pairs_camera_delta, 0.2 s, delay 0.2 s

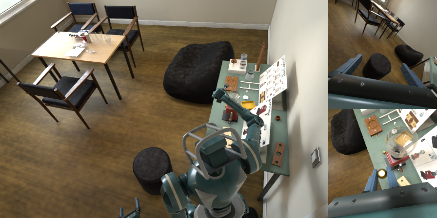R 440 -77 1566, 35 12 93, 87 32 -37, 24. L -220 611 1315, -22 -44 87, 81 -57 -8, 110. Base. Camera 2224, -13 -64 -76

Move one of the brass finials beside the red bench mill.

R: position x=-25 y=+45 z=+49 rotation rx=+0.8 ry=+2.7 rz=+2.0 grip=-24 | L: position x=+0 y=+0 z=+0 | base forward=+0 left=+0 turn_left=+0.0
